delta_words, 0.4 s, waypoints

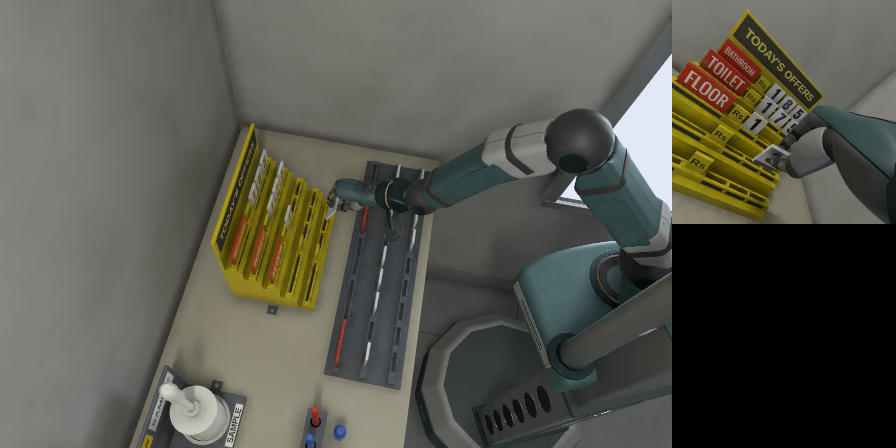R 27 1096 627, -39 91 16, -84 -42 34, 0, tips 15 38 124, 17 54 125, 7 44 63. Base. Camera 1245, 2 88 47, 100 -3 0

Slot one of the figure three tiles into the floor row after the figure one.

R left 68 up 1 away 25 tipaway 4 ccw 1 tipleft 6t501509497i501491497m500500500 B500500500
